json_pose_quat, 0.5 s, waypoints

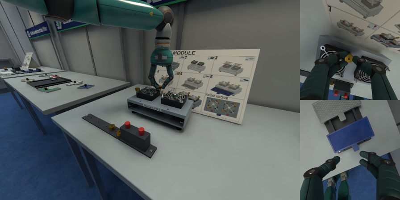R 367 -337 194, 25 -9 -96, -36 -93 -1, 47, tips 0 -33 145, 12 31 146, -12 31 146. L 578 237 120, 1 1 -100, 29 -96 0, 9, tips 0 14 145, 12 -14 147, -12 -12 146. Base. Head 32 25. Camera 186 48 250, 77 48 -42, 53 -85 0
{"right": {"position": [0.367, -0.337, 0.194], "rotation": [0.019, 0.974, -0.183, 0.131], "gripper": 0.047, "thumb": [0.000, -0.033, 0.145], "index": [0.012, 0.031, 0.146], "middle": [-0.012, 0.031, 0.146]}, "left": {"position": [0.578, 0.237, 0.120], "rotation": [0.002, -0.989, -0.146, -0.005], "gripper": 0.009, "thumb": [0.000, 0.014, 0.145], "index": [0.012, -0.014, 0.147], "middle": [-0.012, -0.012, 0.146]}, "base": [0.000, 0.000, 0.000], "head": [0.555, 0.436]}

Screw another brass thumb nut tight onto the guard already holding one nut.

{"right": {"gripper": 0.048, "index": [0.012, 0.032, 0.146], "middle": [-0.012, 0.032, 0.146]}, "left": {"position": [0.576, 0.239, 0.119], "rotation": [0.002, -0.919, 0.394, -0.005], "gripper": 0.000, "thumb": [0.000, 0.004, 0.141], "index": [0.012, -0.005, 0.144], "middle": [-0.012, -0.005, 0.143]}, "head": [0.554, 0.436]}
